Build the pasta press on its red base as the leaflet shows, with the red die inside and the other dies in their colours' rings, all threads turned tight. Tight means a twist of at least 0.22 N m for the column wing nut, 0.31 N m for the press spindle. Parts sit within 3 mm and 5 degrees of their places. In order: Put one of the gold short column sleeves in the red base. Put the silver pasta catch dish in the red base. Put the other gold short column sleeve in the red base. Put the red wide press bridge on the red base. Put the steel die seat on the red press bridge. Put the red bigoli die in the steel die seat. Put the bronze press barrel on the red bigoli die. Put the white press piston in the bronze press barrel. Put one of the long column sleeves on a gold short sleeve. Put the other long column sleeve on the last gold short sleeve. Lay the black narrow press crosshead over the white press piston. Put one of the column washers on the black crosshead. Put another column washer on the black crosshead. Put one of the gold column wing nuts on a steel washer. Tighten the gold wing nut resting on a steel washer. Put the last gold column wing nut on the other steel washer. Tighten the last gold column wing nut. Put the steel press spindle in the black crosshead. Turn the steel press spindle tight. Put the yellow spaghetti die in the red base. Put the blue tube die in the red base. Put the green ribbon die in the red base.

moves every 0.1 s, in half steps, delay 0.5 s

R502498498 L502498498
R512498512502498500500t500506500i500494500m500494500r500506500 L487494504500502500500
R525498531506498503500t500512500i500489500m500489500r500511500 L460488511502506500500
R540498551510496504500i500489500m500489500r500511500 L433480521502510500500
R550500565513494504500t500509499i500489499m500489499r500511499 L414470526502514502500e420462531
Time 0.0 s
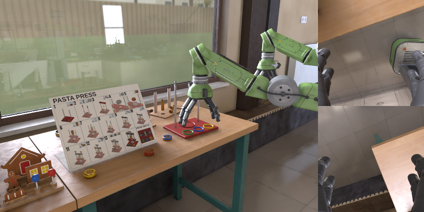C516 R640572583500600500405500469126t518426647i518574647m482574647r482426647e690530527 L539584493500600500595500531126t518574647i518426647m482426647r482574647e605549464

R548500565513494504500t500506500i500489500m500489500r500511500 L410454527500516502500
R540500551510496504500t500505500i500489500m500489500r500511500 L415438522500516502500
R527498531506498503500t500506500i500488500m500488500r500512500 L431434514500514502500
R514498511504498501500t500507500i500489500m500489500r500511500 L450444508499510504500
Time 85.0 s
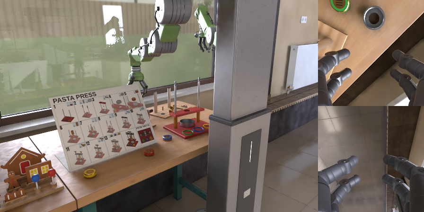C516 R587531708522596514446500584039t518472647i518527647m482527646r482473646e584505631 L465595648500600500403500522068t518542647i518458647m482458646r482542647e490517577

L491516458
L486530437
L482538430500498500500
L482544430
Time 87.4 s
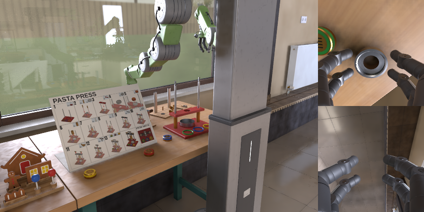C516 R587531709522596515446500584039t518472647i518527647m482527646r482473646e584505631 L459619630500600500402500521061t518539647i518462647m482461646r482538647e490533563

Lt500491497i500514496m500514496r500486496
Lt500482494i500526491m500526491r500474491
Lt500477492i500532487m500532487r500468487
Lm500531488r500469488
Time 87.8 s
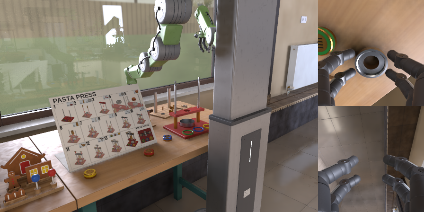C516 R587531709522596514446500584039t518472647i518527647m482527646r482473646e584505631 L459619630500600500402500521044t518529647i518470647m482470647r482530647e490533563

Lm500530488
Li500530488
hold
hold
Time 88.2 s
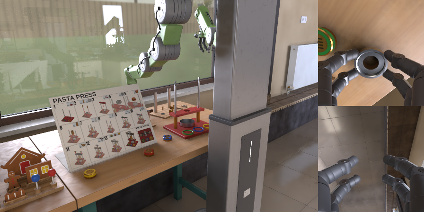C516 R587531709522596515446500584039t518472647i518527647m482527646r482473646e584505631 L459619630500600500402500521038t518527646i518473646m482473646r482527646e490533563

hold
hold
L500496498
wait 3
L502476500
L507450507
L517418521
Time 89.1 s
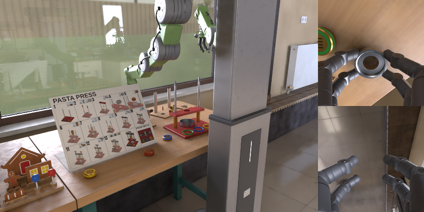C516 R587531709522596515446500584039t518472647i518527647m482527646r482473646e584505631 L459619630500600500402500521037t519526646i518473646m482473646r482527646e490533563

L527400529
L538386541
L547386545498500500500
L561392545
L578400544
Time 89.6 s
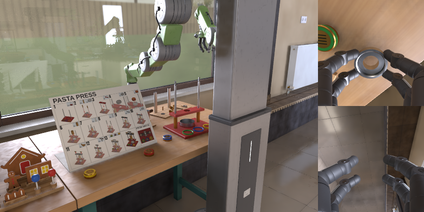C516 R587531709522596515446500584039t518472647i518527647m482527646r482473646e584505631 L460613632500600500402500522037t519526646i518473646m482473646r482527646e491531563

L592412542
L601420540
L604434532
L599448525
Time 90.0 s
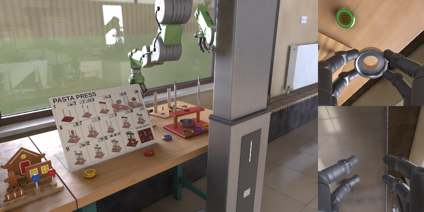C516 R587531709522596515446500584039t518472647i518527647m482527646r482473646e584505631 L468591640500600500402500522037t519526646i518473646m482473646r482527646e495521568

L580464518
L557478510
L530488503
hold
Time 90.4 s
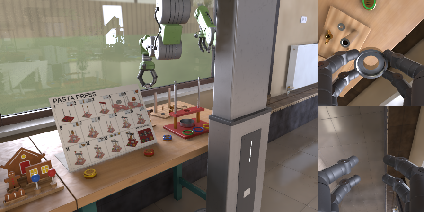C516 R587531709522596515446500584039t518472647i518527647m482527646r482473646e584505631 L487574649499600500402500521037t519526646i518473646m482473646r482527646e504512573

R499496496 L499498496
hold
hold
hold
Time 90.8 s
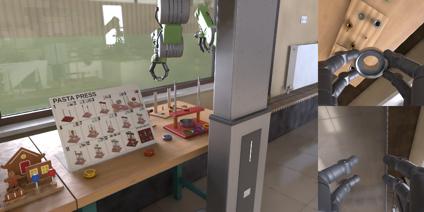C516 R587531709522596515446500584039t518472647i518527647m482527646r482473646e584505631 L503568653500600499402500521037t519526646i518473646m482473646r482527646e509508576

L501496496500502500500i501530488m501529489r501470488 B498502500
B492508500
Li501530488m501529489r501470488 B482517500
Li501530488m501529489r501470488 B472527500
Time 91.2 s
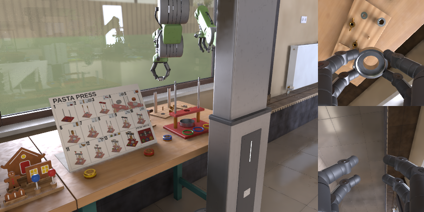C516 R587531709522596515446500584039t518472647i518527647m482527646r482473646e584505631 L503568653500600499402500522037t519526646i518473646m482473646r482527646e509508576

Li501530488m501529489r501470488 B464535500
Li501530488m501529489r501470488 B458541500
Li501530488m501529489r501470488 B454545501
Li501530488m501529489r501470488 B452547501
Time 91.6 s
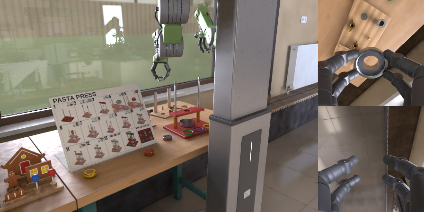C516 R587532706522596514446500584039t518472647i518527647m482527646r482473646e583505626 L503568651500600499403500522037t519526646i518473646m482473646r482527646e509508571

Li501530488m501529489r501470488 B452546500
Li501530488m501529489r501470488 B455544500
Li502530488m502529489r502470488 B460539500
Li502530488m502529489r502470488 B466533500
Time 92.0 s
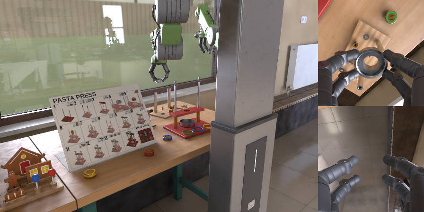C516 R584530681522596515446500584039t518472647i518527647m482527646r482473646e580505603 L499567625500600500403500522037t519526646i518473646m482473646r482527646e506508548

Li502530488m502529489r502470488 B474525500
Li502530488m502529489r502470488 B483516500
Li502530488m502529489r502470488
Li502530488m502529489r502470488
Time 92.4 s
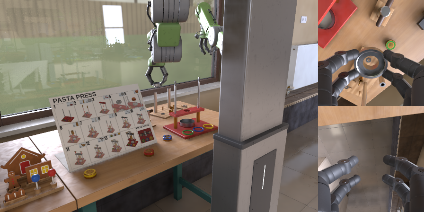C516 R581530655522596515446500584039t518472647i518527647m482527646r482473646e577505578 L496567600500600499402500522037t519526646i518473646m482473646r482527646e503508523

Li502530488m502529489r502470488
Li502530488m502529489r502470488
Li502530488m502529489r502470488
Li502530488m502529489r502470488
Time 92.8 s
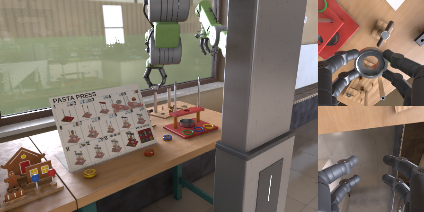C516 R579530643523596515446499584039t518472647i518527647m482527646r482473646e576505568 L495567588500600500403500522037t519526646i518473646m482473646r482527646e501508513

Li502530488m502529489r502470488
Li502530488m502529489r502470488
Li502530488m502529489r502470488
Li502530488m502529489r502470488
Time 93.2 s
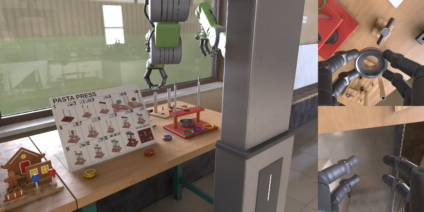C516 R580532647522596514446500584039t518472647i518527647m482527646r482473646e576505568 L495568591500600499403500522037t519526646i518473646m482473646r482527646e502508513

Li502530488m502529489r502470488
L513500494i502530488m502529489r502470488
Re500498502 L537502484i502530488m502529489r502470488e517520495
L565506477i502530488m502529489r502470488e529526487
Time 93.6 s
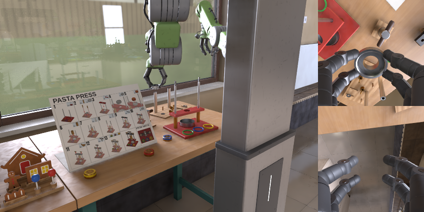C516 R579530645522596515446500584039t518472647i518527647m482527646r482473646e576505568 L495567589500600500402500522037t519526646i518473646m482473646r482527646e501508513

L588510474i502530488m502529489r502470488e539520484
L600514474i502530488m502529489r502470488e543510485
L604518475i502530488m502529489r502470488e545512487
L600518474500498500500i502530488m502529489r502470488e543512487
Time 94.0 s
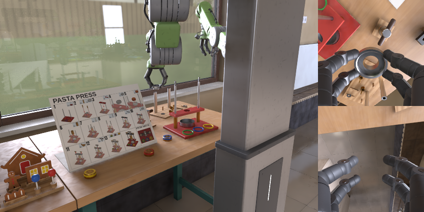C516 R579531646522596514446500584039t518472647i518527647m482527646r482473646e576505568 L498568589500600499402500522037t519526646i518473646m482473646r482527646e503509512

L592516473i502530488m502529489r502470488e539512486
L578520471i502530488m502529489r502470488
L557526473i502530488m502529489r502470488
L536542478500500498500i502530488m502529489r502470488
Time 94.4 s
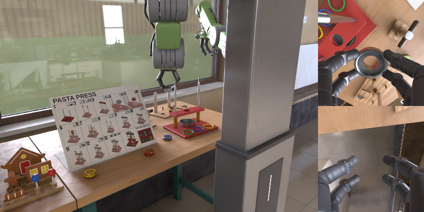C516 R580531645522596515446500584039t518472647i518527647m482527646r482473646e576505568 L518571585499600500403500522037t519526646i518473646m482473646r482527646e512513508

L519564485i502530488m503529489r502470488
L510574490i503530488m503529489r503470488
L505564495i503530488m503529489r503470488
L500540498i503530488m503529489r503470488
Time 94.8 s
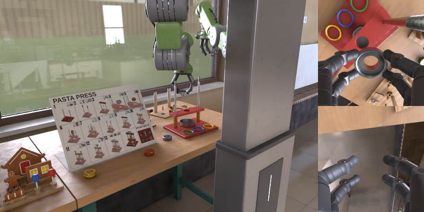C516 R580531645522596515446500584039t518472647i518527647m482527646r482473646e576505567 L534576580499600499402499521037t519526646i518473646m482473646r482527646e519516504

Li503530488m503529489r503470488
Li503530488m503529489r503470488
Li503530488m503529489r503470488
Li503530488m503529489r503470488
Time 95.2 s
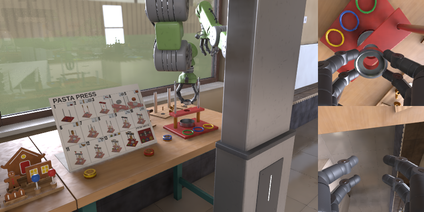C516 R579531645522596515446500584039t518472647i518527647m482527646r482473646e576505568 L537590578500600499402500521037t519526646i518473646m482473646r482527646e520522503

Li503530488m503529489r503470488
L501500496t499479492i503530488m503529489r503470488
L499504494i503530488m503529489r503470488
L497510491i503530488m503529489r503470488
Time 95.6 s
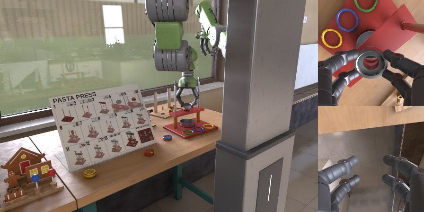C516 R580531645522596515446500584039t518472647i518527647m482527646r482473646e576505567 L537592578500600499402500521037t519526646i518473646m482473646r482527646e520523503

L497512493i503530488m503529489r503470488
L499514494i503530488m503529489r503470488
L499514496i503530488m503529489r503470488
L501514496i503530488m503529489r503470488
L500510498i503530488m503529489r503470488
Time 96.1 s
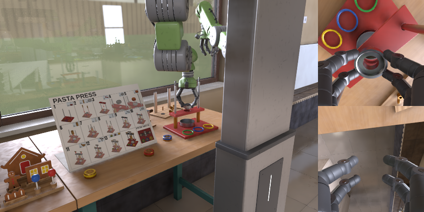C516 R579531645522596515446500584039t518472647i518527647m482527646r482473646e576505568 L537593578500600499402500521037t519526646i518473646m482473646r482527646e519524502

Li503530488m503529489r503470488
Li503530488m503529489r503470488
L499498496i503530488m503529489r503470488
Lt499484495i503524492m503522493r503477492
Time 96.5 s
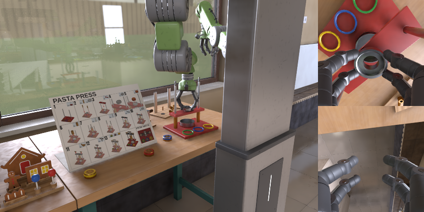C516 R579531645522596515446500584039t518472647i518527647m482527646r482473646e576505568 L537596577500600499402500521037t519526646i518473646m482473646r482526646e519525502

Lt500495498i501508498m501508498r501492498
Lt500501500i500499500m500499500r500501500
Lt500501500i500499500m500499500r500501500
Lt500501500i500499500m500498500r500501500
Lt500502500i500498500m500498500r500501500
Lt500506500i500495500m500495500r500505500
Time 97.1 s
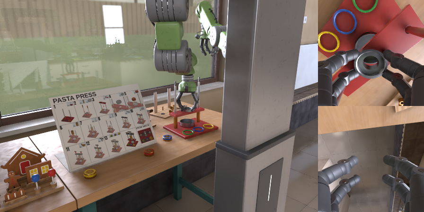C516 R579531645522596515446500584039t518472647i518527647m482527646r482473646e576505568 L537597577500600500402500521039t519528646i518472646m482472646r482528646e519526502

Lt500509500i500491500m500492500r500509500
Lt500507500i500493500m500491500
Lt500503501m500492501r500504501
L501496496m500494501
L501476496
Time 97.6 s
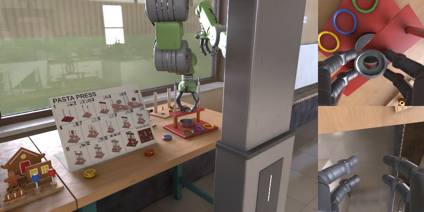C516 R579531645522596515446500584039t518472647i518527647m482527646r482473646e576505568 L537597577500600500402500521045t519530646i518469646m482469646r482530646e519525502

L503456492498500500500m500499500
L520450479m500503500
L537462462
L550474446m500503500
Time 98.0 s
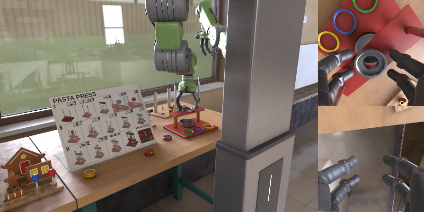C516 R579531645522596515446500584039t518472647i518527647m482527646r482473646e576505568 L537597577500600500402500521058t519537647i518463646m482461647r482537647e519525502

L550484435498500500500
L530494420
L501502409496500501500m500501500
L467510397
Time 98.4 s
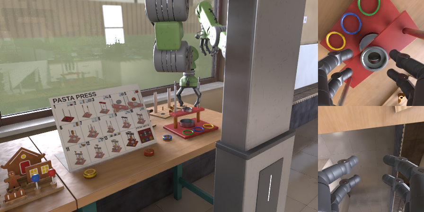C516 R579531645522596514446500584039t518472647i518527647m482527646r482473646e576505568 L540589574500600499402500521058t519537647i518463646m482461647r482537647e521523499

L438514390
L418520388
Re500500502 L410522395e455528397
L407526401
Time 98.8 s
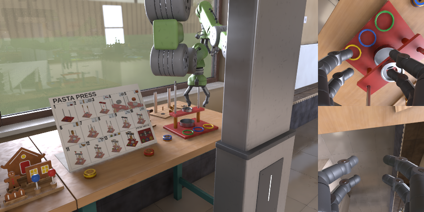C516 R580531645522596514446500584039t518472647i518527647m482527646r482473646e576505568 L547587559500600498402500521058t519537647i518463646m482462647r482537647e521526487

L403530404
L400532408
L397538411500498502500
L395542415
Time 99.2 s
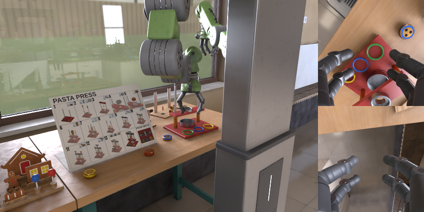C516 R579531645522596514446500584039t518472647i518527647m482527646r482473646e576505568 L532590537500600498402500521058t519537647i518463646m482463647r482537647e511531464

L394544419502500500500
L401546428504500501500
L415546439
L437542455502500502500
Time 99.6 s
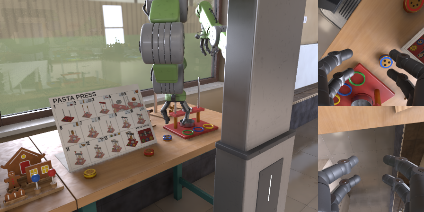C516 R580531645522596514446500584039t518472647i518527647m482527646r482473646e576505568 L512597519500600498402501521058t519537647i518463646m482463647r482537647e506534443

L458534471
L478522484
hold
hold
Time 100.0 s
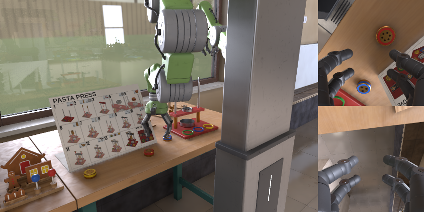C516 R579531645522596515446500584039t518472647i518527647m482527646r482473646e576505568 L493606505501600500402501521058t519537647i518463646m482463647r482537647e511536431

hold
hold
hold
hold
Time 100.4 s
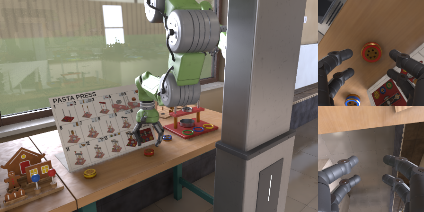C516 R579531645522596515446500584039t518472647i518527647m482527646r482473646e576505568 L487610501501600500402501521058t519537647i518463646m482463647r482537647e513538430

L498502498
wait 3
L501520496t500495500i500505501m500505500r500495500
L501542496
L501548496
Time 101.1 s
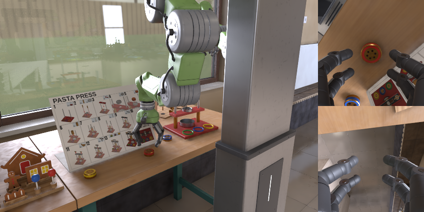C516 R579531645522596515446500584039t518472647i518527647m482527646r482473646e576505568 L487611501500600500402500521058t519537647i518463646m482463647r482537647e513538429

L500538498t500494498i500508498m500509498r500491498
L500522498502502500500t499500500i500501500m500501500r500499500
hold
hold
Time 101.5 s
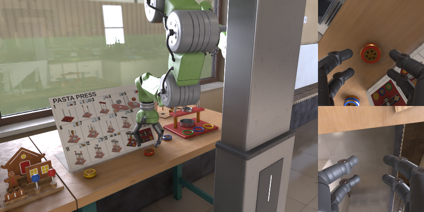C516 R579531645522596515446500584039t518472647i518527647m482527646r482473646e576505568 L487613501500600500402500521054t519535647i518464647m482465647r482535647e513539430

Lt500501500r500502500
Lt500497500i500503500m500503500r500497500
Lt500491500i500509500m500509500r500491500
Lt500488500i500513500m500512500r500488500
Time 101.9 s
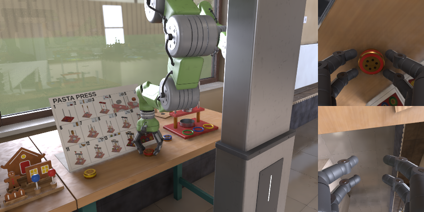C516 R579531645522596515446500584039t518472647i518527647m482527646r482473646e576505568 L487620501500600500402500521044t519530646i518470646m482470646r482529646e513541430

Lt500488500i500513500m500512500r500488500
Lt500497499i500505499m500505499r500495499
Lt500490496i500516494m500515494r500485494
Lt500482492i500527487m500526488r500474488
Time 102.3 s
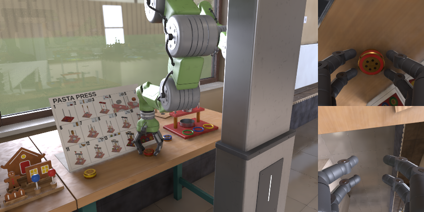C516 R579531645522596515446500584039t518472647i518527647m482527646r482473646e576505568 L487620501500600500402500522042t518529647i518471647m482471647r482529647e513541430

Lt500480492i500528487m500527488r500472487
Lt500486494i500521491m500520492r500479491
Lm500519493
hold
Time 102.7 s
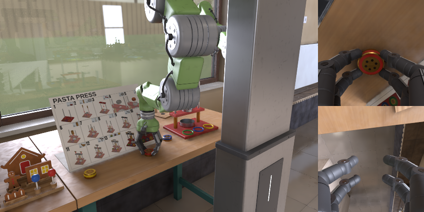C516 R579531645522596515446500584039t518472647i518527647m482527646r482473646e576505568 L487620501500600500402500522027t518522647i518478647m482479647r482521647e513541430

hold
L511480506
L526460517
L552448537
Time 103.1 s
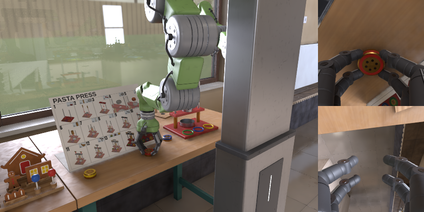C516 R579531645522596515446500584039t518472647i518527647m482527646r482473646e576505568 L487620501500600500402500522025t519520646i518480646m482481646r482520646e513541430

L576448556t500485494i500523490m500520491r500478491
L591446572t499483493i500526489m500523490r500475489
L597448584t499481492i500529486m500526488r500472487
L598450590t499480491i500530485m500527487r500471486
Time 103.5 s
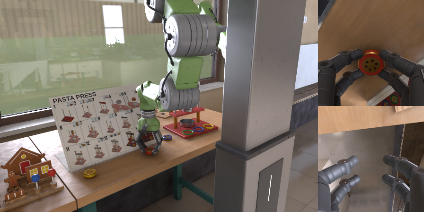C516 R579531645522596515446500584039t518472647i518527647m482527646r482473646e576505568 L489617503500600501402500521025t519520646i518480646m482481646r482520646e512540430

L598450592
L595448595
L591448595
L589448598
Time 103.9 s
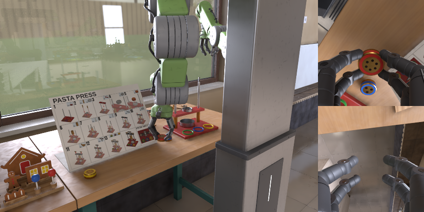C516 R579531645523596515446500584039t518472647i518527647m482527646r482473646e576505568 L506606517499600500402499522024t519520646i518480646m482481645r482520646e507538439

L582450599
L575452604
L564458602
L539468594
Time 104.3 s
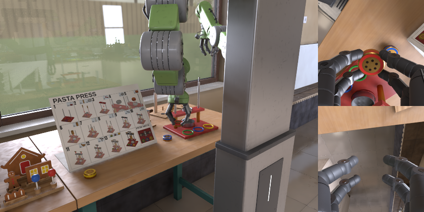C516 R579531645522596515446500584039t518472647i518527647m482527646r482473646e576505568 L526597536499600500402499522024t519520645i518480646m482481645r482520645e510535461

L514480582
L482496570
L459510562
L456522545
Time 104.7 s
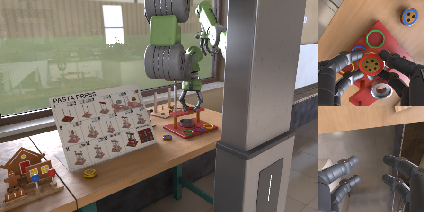C516 R580531645522596515446500584039t518472647i518527647m482527646r482473646e576505568 L542588557499600499402500522024t519520645i518480646m482481645r482520645e518527484

L469526529
L484520511
L492508501
hold
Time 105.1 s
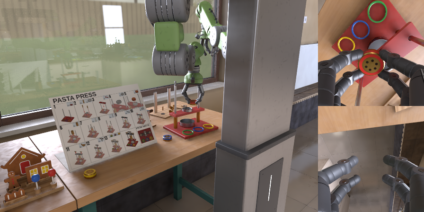C516 R580531645522596515446500584039t518472647i518527647m482527646r482473646e576505567 L541586573500600499402500522024t519520645i518480646m482481645r482520645e521522499

hold
hold
hold
hold
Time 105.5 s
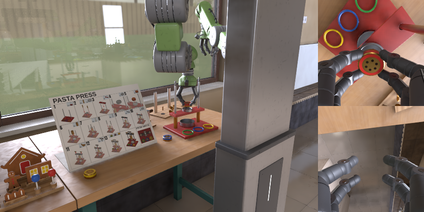C516 R579531645522596515446500584039t518472647i518527647m482527646r482473646e576505567 L537590578500600500402500522024t519520645i518480646m482481645r482520645e519523502

hold
hold
hold
L499502496i501530486m501527488r501471487
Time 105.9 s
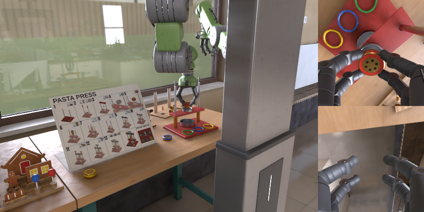C516 R580531645522596515446500584039t518472647i518527647m482527646r482473646e576505567 L537590577500600500402500522024t519520645i518480646m482481645r482520645e519523502

L499506494498500500500
L501510494
L501512496
L501514496i501530486m501527488r501471487
L498512498i501530486m501527488r501471487
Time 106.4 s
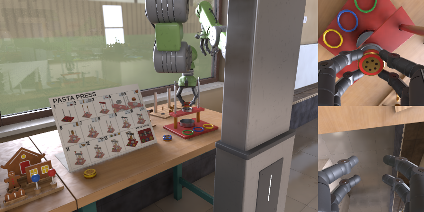C516 R580531645522596515446500584039t518472647i518527647m482527646r482473646e576505567 L537591577500600500402500522024t519520645i518480646m482481645r482520645e519523502

Li501530486m501527488r501471487
Li501530486m501527488r501471487
L501500496i501530486m501527488r501471487
Li501530486m501527488r501471487
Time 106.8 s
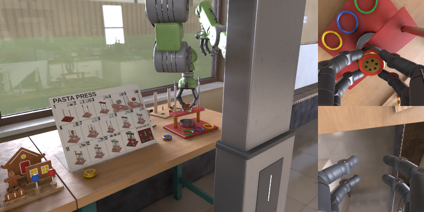C516 R579531645522596515446500584039t518472647i518527647m482527646r482473646e576505567 L537594577500600499402500522024t519520645i518480646m482481645r482520645e519524502

Lt499485494i501523490m501521492r501478491
Lt500495499i500508498m500507498r500492498
Lt500501500i500499500m500499500r500501500
Lt500501500i500499500m500499500r500501500
Lt500502500i500499500m500499500r500501500
Lt500502500i500498500m500498500r500502500
Lt500506500i500493500m500494500r500506500
